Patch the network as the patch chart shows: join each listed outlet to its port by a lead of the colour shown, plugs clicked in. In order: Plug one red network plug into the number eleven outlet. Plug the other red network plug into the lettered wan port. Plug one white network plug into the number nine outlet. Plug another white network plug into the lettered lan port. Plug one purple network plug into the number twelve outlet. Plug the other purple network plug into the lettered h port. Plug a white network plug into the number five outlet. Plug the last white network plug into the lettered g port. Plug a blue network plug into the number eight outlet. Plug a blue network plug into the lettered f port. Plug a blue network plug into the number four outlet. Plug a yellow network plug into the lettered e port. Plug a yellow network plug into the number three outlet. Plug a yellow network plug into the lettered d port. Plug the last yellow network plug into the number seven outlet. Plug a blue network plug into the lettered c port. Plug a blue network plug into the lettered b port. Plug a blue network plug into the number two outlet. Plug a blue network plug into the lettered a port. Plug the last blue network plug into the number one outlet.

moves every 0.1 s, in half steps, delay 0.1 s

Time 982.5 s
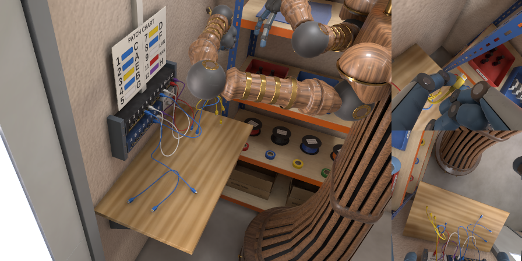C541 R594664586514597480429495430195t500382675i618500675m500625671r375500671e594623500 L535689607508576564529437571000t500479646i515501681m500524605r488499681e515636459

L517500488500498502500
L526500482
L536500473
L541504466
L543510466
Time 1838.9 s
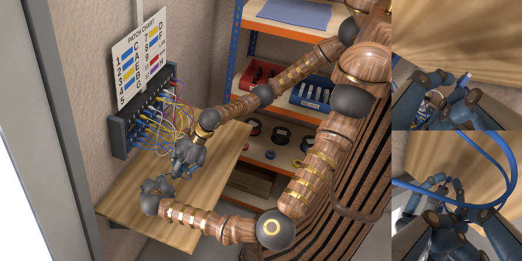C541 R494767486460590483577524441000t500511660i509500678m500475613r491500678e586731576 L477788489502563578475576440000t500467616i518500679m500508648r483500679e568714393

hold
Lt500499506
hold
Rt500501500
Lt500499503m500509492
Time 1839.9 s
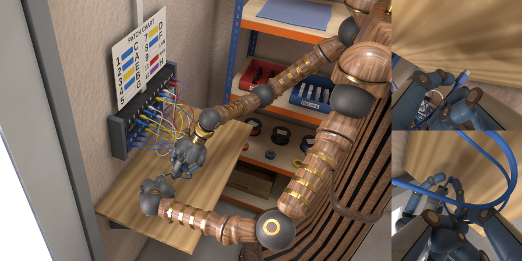C541 R494767486460590483577524441000t500512660i509500678m500475613r491500678e586731576 L477789489502563578475576440000t500467616i517500679m500508648r483500679e568714393

L502498498t500499506
Rt500501498
Rt500502497
Lt500499504
Rt500502498 Lt500499503
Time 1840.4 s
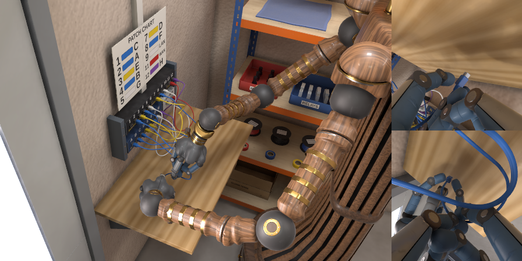C541 R494767486460590483577524441000t500511661i509500678m500476613r491499678e586731576 L477789488502563578475576440000t500467617i517500679m500508649r483500679e568714393

hold
hold
Lt500499505
Rt500501500
Lt500499506
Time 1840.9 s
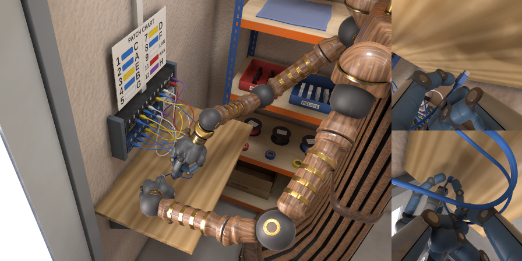C541 R494767486460590483577524441000t500512659i509500678m500475613r491500678e586731576 L477789488502563578475576440000t500467616i517500679m500508648r483500679e568714393

hold
Rt500500501
Lt500499503
Rt500499502
Rt500499502
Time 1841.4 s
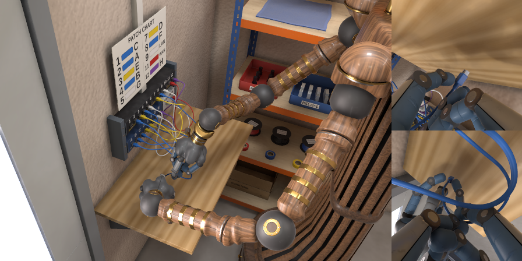C541 R494767486460590483577524441000t500512660i509500678m500475613r491500678e586731576 L477789488502563578475576440000t500467617i517500679m500508649r483500679e568714393

Lt500499504
Rt500501498
Rt500502497 Lt500499505
Lt500499506
Rt500502498
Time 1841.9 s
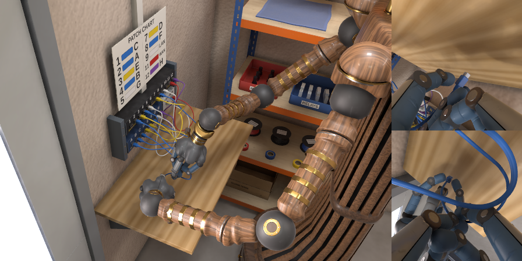C541 R494767486460590483577524441000t500511661i509500678m500476613r491499678e586731576 L477789488502563578475576440000t500467616i517500679m500508648r483500679e568714393

hold
Lt500499503
hold
Rt500501500
Lt500499504
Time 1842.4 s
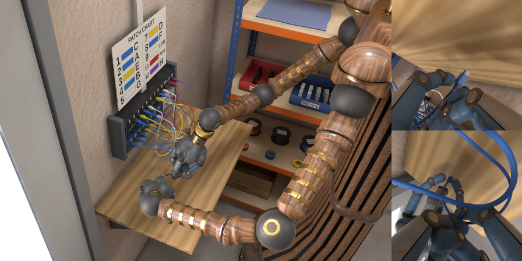C541 R494767486460590483577524441000t500512659i509500678m500475613r491500678e586731576 L477789488502563578475576440000t500467616i517500679m500508648r483500679e568714393

hold
Rt500500501 Lt500499505
Lt500499506
Rt500499502 L502498500
Rt500499502
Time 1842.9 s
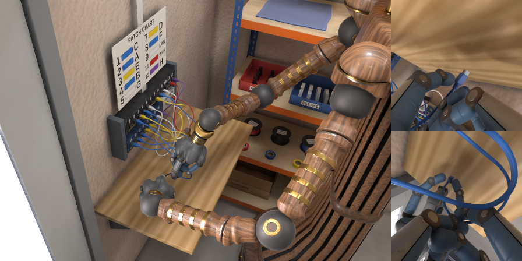C541 R494767486460590483577524441000t500512660i509500678m500475613r491500678e586731576 L477789488502563578475576440000t500467616i517500679m500508648r483500679e568714393

L504498500t500499503
Rt500501498
Rt500502497
L502498502t500499504
Rt500502498
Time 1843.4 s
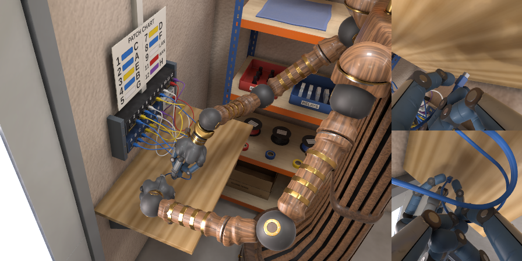C541 R494767486460590483577524441000t500511660i509500678m500476613r491500678e586731576 L477789488502563578475576440000t500467616i517500679m500508648r483500679e568714393

Lt500499505
Lt500499506
hold
hold
Rt500501500 Lt500499503
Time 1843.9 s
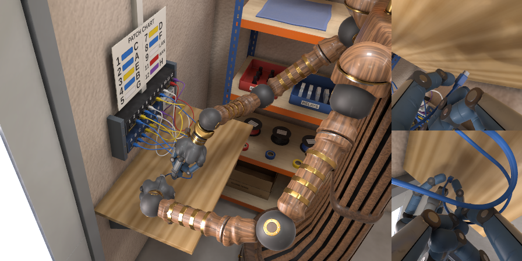C541 R494767486460590483577524441000t500512659i509500678m500475613r491500678e586731576 L477789488502563578475576440000t500467616i517500679m500508648r483500679e568715393

hold
Rt500500501 Li492500499r508500499
Rt500500501 Lt500499504
Rt500499502 Li491500498r509500498
Rt500499502 Lt500499505i490500496r509500496
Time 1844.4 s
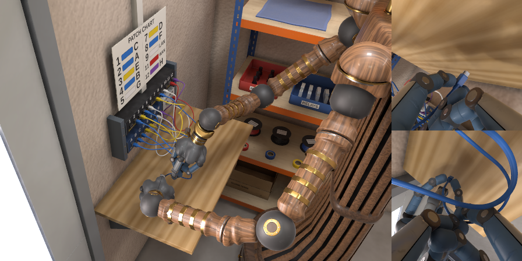C541 R494767486460590483577524441000t500512660i509500678m500475613r491500678e586731576 L477789488502563578475576440000t500467616i514500680m500508648r487500680e568715393

Lt500499506i487501494r513500494
Rt500501498 Li486501493r514500493
Rt500502497 Li484501490r515500491
Lt500499503r516500490
Rt500502498 Li484501490r516500490
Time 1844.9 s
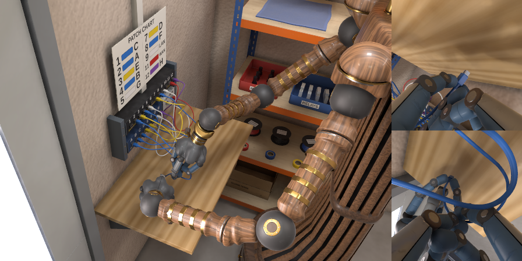C541 R494767486460590483577524441000t500511660i509500678m500475613r491500678e586731576 L477789488502563578475576440000t500467617i512500680m500508648r488500680e568715393

hold
hold
hold
Rt500510489i508500501r492500501
hold
Rt500509490
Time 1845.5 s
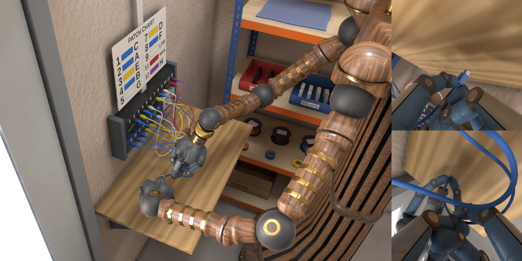C541 R494767486460590483577524441000t500513657i509500678m500475613r490500678e586731576 L477789488502563578475576440000t500467616i511501679m500508648r489500679e568715393

Ri508500501r492500501
Ri508500500r492500500
Rt500505495i508500500r492500500
Rt500505496i508500500r495500500
Ri508500500
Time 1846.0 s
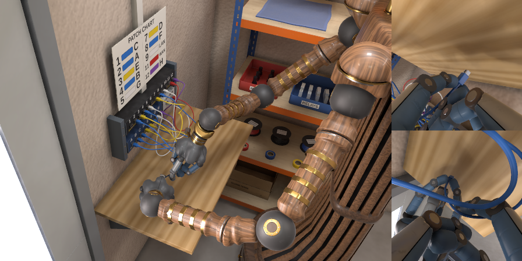C541 R494767486459590483577524441000t500517653i523500678m500476612r477500679e586731576 L477789488502563578475576440000t500467616i511501679m500508648r489500679e568715393

Rt500506493i508500500
Ri508500500
Rt500505492
hold
hold
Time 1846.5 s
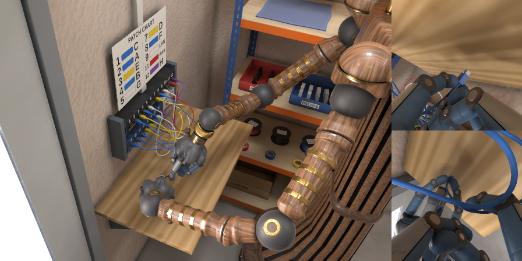C541 R494767486459590483577524441000t500518650i533500678m500477612r475500679e586731576 L477789488502563578475576440000t500467616i511501679m500508648r489500679e568715393

Ri509500500
Rt500505496i511500501
Ri512500501
Rt500505497i513500502
Ri513500501
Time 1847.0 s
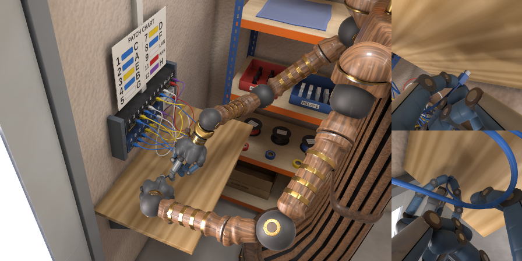C541 R494767486459590483577524441000t500518651i543500679m500476612r475500679e586731576 L477789488502563578475576440000t500467616i511501679m500508648r489500679e568715393

Rt500504497i513500501
Rt500504497i512500500
Ri512500500
Rt500505496i512500499
Rt500506494i512500499
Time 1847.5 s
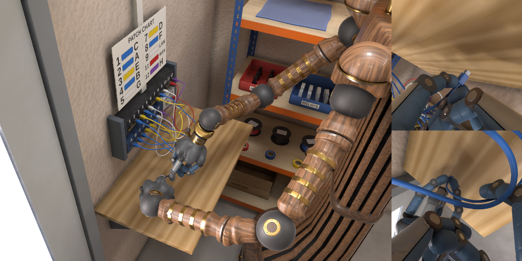C541 R494767486459590483577524441000t500517654i563500680m500476612r475500679e586731576 L477789488502563578475576440000t500467616i511501679m500508648r489500679e568715393

Rt500506493i510500499
Ri506500499
hold
R504494502t500505496
R504488502t500504496
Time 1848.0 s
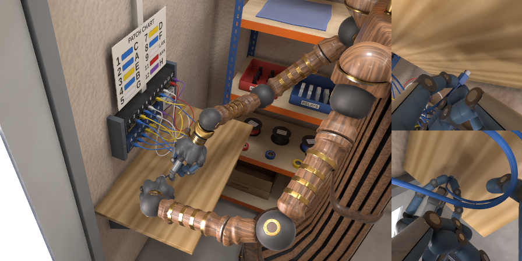C541 R494767486460590483577524441000t500518653i575500679m500476612r475500679e586731576 L477789488502563578475576440000t500467616i511501679m500508648r489500679e568715393

R506480501t500504496
R506474501t500504496
R508466501
R508458501t500506494
R512454501500502500500t500506493
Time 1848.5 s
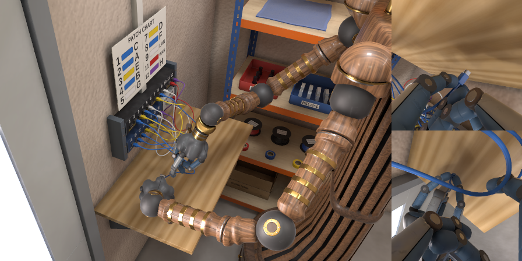C541 R495760486459590483577524441000t500517654i575500679m500476612r475500679e585730576 L477789488502563578475576440000t500467616i511501679m500508648r489500679e568715393

R516452499500502502500
R524452500503500506500
R534452501505500508500t500505496
R551458504507502511500
R565466504509502515500t500504497
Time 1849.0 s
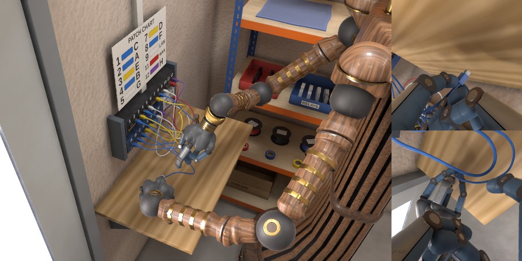C541 R501747486455588486575529441000t500518654i575500679m500476611r475500679e584729577 L477789488502563578475576440000t500467616i511501679m500508648r489500679e568715393

R577480505514502517500
R585492509518504519500
R590502514520504518500t500505493 L502498500
R588508516520504516500t500506493
R578512517517504513500
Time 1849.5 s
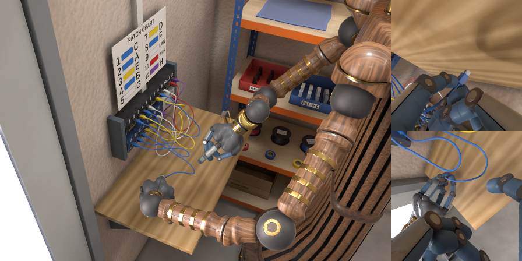C541 R520743489441581497568547444000t500517654i575500679m500477612r475500679e590736578 L477789488502563578475576440000t500467616i511501679m500508648r489500679e568715393

R566514514515504511500t500505495
R547514512513504507500
R531510509508504505500t500504496
R516504505t500504497
R508500503502500500500
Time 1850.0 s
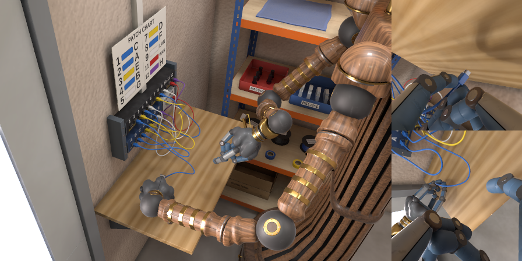C541 R535746493434574508561560448000t500517654i575500679m500476611r475500679e596740579 L477789488502563578475576440000t500467616i511501679m500508648r489500679e568715394

hold
Rt500506493
hold
L504494500500500504500
L504488500503504508500
Rt500505496 L504480498505508516500
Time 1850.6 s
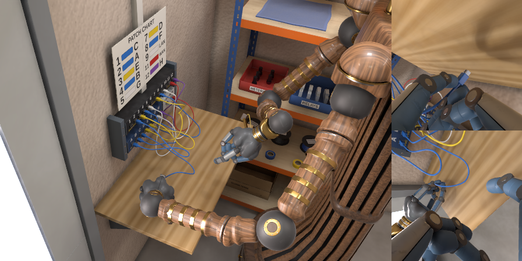C541 R536746493434574509561560448000t500518652i575500679m500476611r475500679e596740579 L477789488501563578474575440000t500467616i511501679m500508648r489500679e569715393

Rt500504496 L504476496510510521500
Rt500504496 L506470495512510525500
Rt500504496 L506466497513512529500
L503462494513512531500
Rt500505494 L504460496513512531500
